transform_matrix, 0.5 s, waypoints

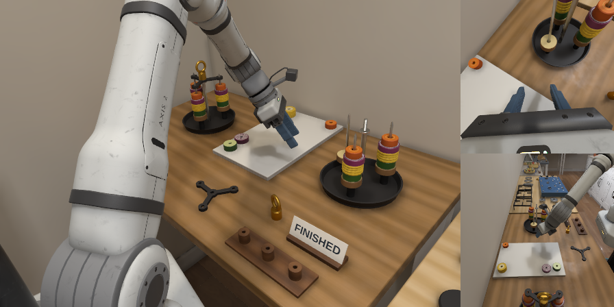R 575 293 945, 37 -35 -86, -68 -73 0, 52. Base. Camera 72 -319 1393, 39 76 -52, 85 -52 -11
matrix: 0.629 -0.685 0.368 0.575 -0.588 -0.729 -0.350 0.293 0.508 0.004 -0.861 0.945; gripper: 0.052
base: 0.000 0.000 0.000

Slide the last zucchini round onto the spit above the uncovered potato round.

matrix: 0.853 -0.169 0.494 0.478 -0.146 -0.986 -0.084 0.458 0.502 -0.001 -0.865 0.926
